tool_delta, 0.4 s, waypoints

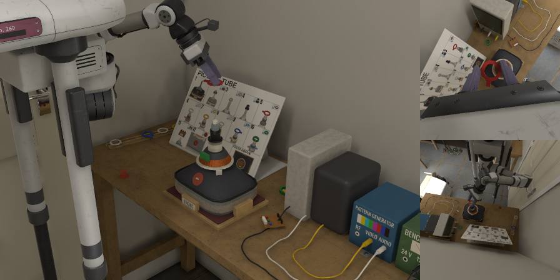R 16 490 1392, 55 83 -5, -9 1 -100, 45. Base. Camera 1635, 0 44 90, 100 0 0

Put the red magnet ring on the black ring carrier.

R454537574476500535496 B500500500
